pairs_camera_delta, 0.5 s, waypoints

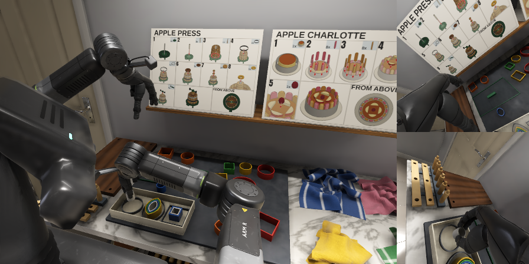R -235 204 805, 2 88 48, -46 -41 78, 19, tips 16 31 124, 24 63 125, 6 66 125, -10 42 56, -22 42 51. L -172 -77 774, 2 88 48, -30 46 -84, 96, tips 15 12 123, 23 -106 124, 6 -106 125, -10 -40 66, -21 -39 60. Base. Camera 1505, -2 -88 -48

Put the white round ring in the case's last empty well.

R: position x=+2 y=+1 z=+0 rotation rx=+0.1 ry=-0.1 rz=+0.1 grip=-15 thumb thumb_x=+1 thumb_y=+15 thumb_z=-5 index index_x=-1 index_y=-7 index_z=-2 middle middle_x=+0 middle_y=-8 middle_z=-3 ring ring_x=+0 ring_y=+0 ring_z=+1 little little_x=+0 little_y=+0 little_z=+0 | L: position x=+0 y=+0 z=+0 rotation rx=+0.0 ry=+0.0 rz=-0.1 thumb thumb_x=+0 thumb_y=+0 thumb_z=+0 index index_x=+0 index_y=+0 index_z=+0 ring ring_x=+0 ring_y=+0 ring_z=+0 little little_x=+0 little_y=+0 little_z=+0 | base forward=+0 left=+0 turn_left=+0.0
